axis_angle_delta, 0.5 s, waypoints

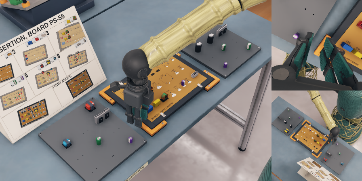R 588 179 81, 0 -1 -100, 35 -94 0, 27. Camera -69 724 1102, 53 -44 -72, -63 -77 0

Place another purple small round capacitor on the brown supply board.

position: -0.9 5.0 -2.3; rotation: 0.04 -0.01 -1.00 14.9
